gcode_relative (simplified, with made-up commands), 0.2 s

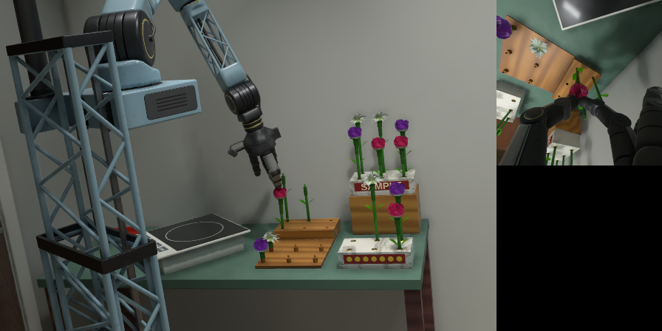R 566 90 195, 25 -8 -97, 50 86 5, 0, tips 0 -13 174, 30 119 162, 0 9 176, -30 119 162. Camera -715 -1321 666, 63 75 -21, 74 -66 -13

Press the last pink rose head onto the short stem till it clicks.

G91 G1 X3.6 Y-1.4 Z-0.4 A0.0 B0.0 C0.0 S3.4
M100 (thumb) 0.0 -2.2 0.5
M100 (middle) 0.0 3.3 0.7
M100 (ring) 0.0 0.9 -0.3
